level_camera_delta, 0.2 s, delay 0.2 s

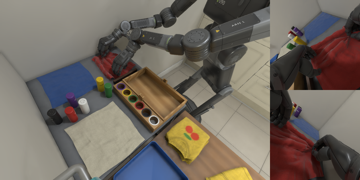R -155 582 738, -32 91 -27, -69 -42 -59, 0, tips 18 47 121, 21 60 126, 3 53 124, -13 50 122, -27 52 109. L -42 582 614, -3 100 2, 78 1 63, 51, tips 15 -14 124, 21 -80 125, 4 -80 126, -13 -81 122, -27 -83 109. Base. Camera 608, 6 78 62, 100 -8 0

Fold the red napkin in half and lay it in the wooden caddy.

R500500500t502523487i499479491m501494497r500500500l500500500 L500510500499500499498t500499500i500501500m500501500r500501500l500501500 B500500500
